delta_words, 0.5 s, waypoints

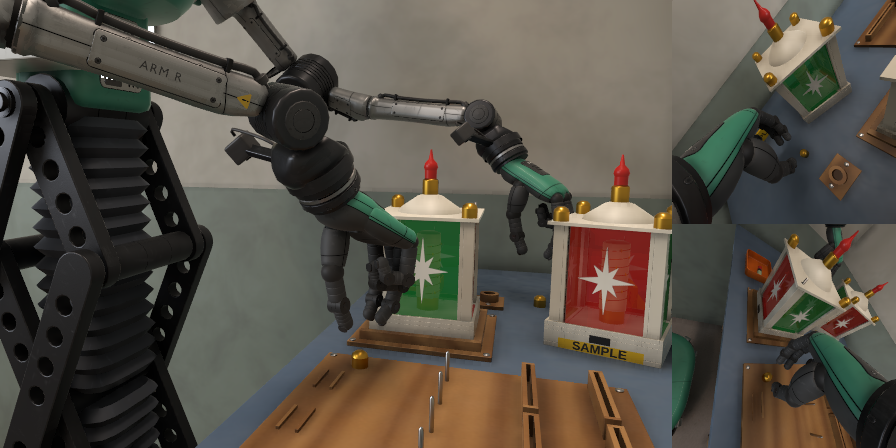R 26 162 540, 0 100 0, 75 0 66, 28, tips 15 25 124, 24 69 125, 6 68 126, -10 40 65, -21 39 59. L 303 139 804, -1 100 0, -75 -1 66, 28, tips 15 -25 124, 23 -68 125, 6 -68 125, -10 -41 66, -22 -39 59. Base. Camera 1028, 0 13 99, 100 0 0

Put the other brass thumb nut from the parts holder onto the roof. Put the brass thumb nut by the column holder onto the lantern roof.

R down 2 open 1t500500500i500500500m500500500r500500500l500500500 L right 4 down 36 near 2 ccw 3 open 1t501500500m500500500r500500499l500500500 B500500500
